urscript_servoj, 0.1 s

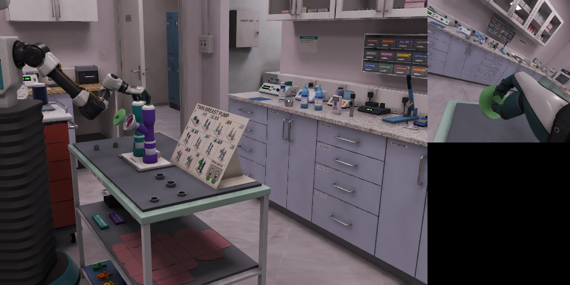R joints 6 41 96 -18 -84 87, 434 -594 204, 24 -35 -90, 10 -92 38, 13, tips 15 32 124, 23 59 125, 6 60 125, -10 42 56, -22 41 51. Torso joints 428. Base. Camera -1945 -959 613, 97 -1 -26, -1 -100 0
servoj([0.1103, 0.7093, 1.6774, -0.3081, -1.4742, 1.5123])
rq_move(222)
set_thumb([0.015, 0.032, 0.124])
set_index([0.023, 0.059, 0.125])
set_middle([0.006, 0.060, 0.125])
set_ring([-0.010, 0.042, 0.056])
set_little([-0.022, 0.041, 0.051])
set_torso([0.428])
set_base([0.000, 0.000, 0.0000])

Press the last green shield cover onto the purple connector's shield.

servoj([0.0471, 0.7140, 1.8584, -0.4272, -1.5650, 1.6201])
rq_move(255)
set_thumb([0.017, 0.053, 0.116])
set_index([0.021, 0.049, 0.121])
set_middle([0.005, 0.050, 0.120])
set_ring([-0.010, 0.043, 0.056])
set_little([-0.021, 0.041, 0.051])
